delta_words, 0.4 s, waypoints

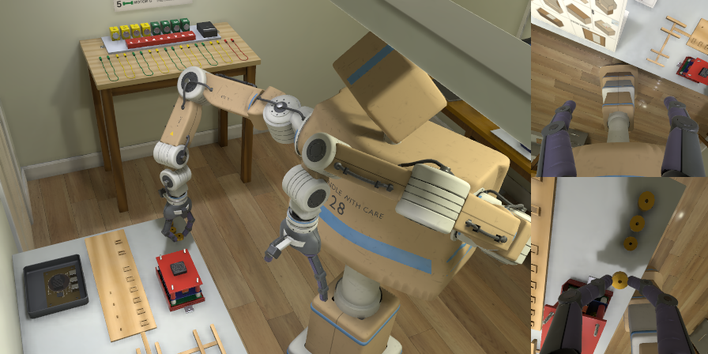R -204 1206 1204, -1 100 0, 75 0 66, 19, tips 0 -17 146, 0 18 146. L 106 862 757, 0 100 0, -74 0 67, 126, tips 0 75 146, 0 -74 147. Base. Camera 2095, 3 62 78, 100 -5 0

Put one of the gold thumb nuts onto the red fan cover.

R right 22 up 54 near 54 ccw 40 tipright 1 close 15t500511496i500484494 L right 0 tipaway 0 B500500500
